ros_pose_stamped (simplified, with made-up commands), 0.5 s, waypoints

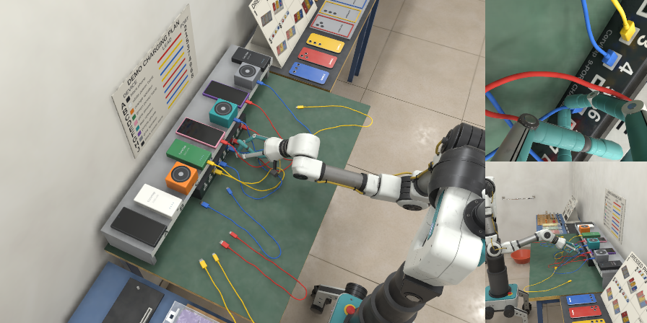R 661 -259 30, 82 2 -58, 58 1 82, 31, tips 0 53 154, 6 1 198, -6 1 198. Base. Camera 223 572 1385, 25 -49 -83, -90 -44 -1
pose: {position: {x: 0.6606, y: -0.2589, z: 0.0305}, orientation: {x: 0.621, y: 0.635, z: 0.329, w: 0.322}}
gripper: {position: 0.0309}
thumb: {thumb_x: 0.0000, thumb_y: 0.0535, thumb_z: 0.1540}
index: {index_x: 0.0055, index_y: 0.0010, index_z: 0.1975}
middle: {middle_x: -0.0064, middle_y: 0.0012, middle_z: 0.1978}
base: {forward: 0.0000, left: 0.0000, turn_left: 0.000}

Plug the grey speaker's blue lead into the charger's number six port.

pose: {position: {x: 0.6705, y: -0.2563, z: 0.0365}, orientation: {x: 0.623, y: 0.632, z: 0.329, w: 0.323}}
gripper: {position: 0.0325}
index: {index_x: -0.0084, index_y: -0.0003, index_z: 0.1930}
middle: {middle_x: 0.0096, middle_y: 0.0002, middle_z: 0.1920}
base: {forward: 0.0001, left: 0.0001, turn_left: 0.000}
